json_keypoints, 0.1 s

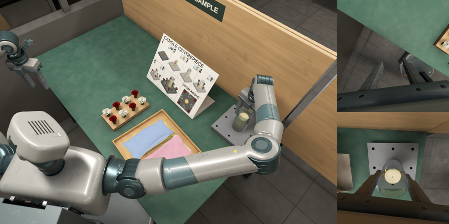R 500 -689 130, 0 0 -100, -72 -70 0, 76. L 468 325 239, 0 0 -100, -1 -100 0, 61. Base. Camera -130 -382 1078, 54 7 -84, 14 -99 1
{"right": {"points": [499.7, -688.7, 250.0, 534.7, -655.5, 130.0, 465.4, -722.5, 129.9]}, "left": {"points": [468.3, 325.1, 359.3, 467.5, 284.7, 239.2, 468.0, 365.9, 239.4]}, "base": [0.0, 0.0, 0.000]}

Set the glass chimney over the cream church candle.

{"right": {"points": [499.5, -688.3, 245.1, 532.5, -657.1, 125.1, 467.4, -720.1, 125.0]}, "left": {"points": [468.3, 325.3, 359.3, 467.5, 284.8, 239.2, 468.0, 366.0, 239.3]}}
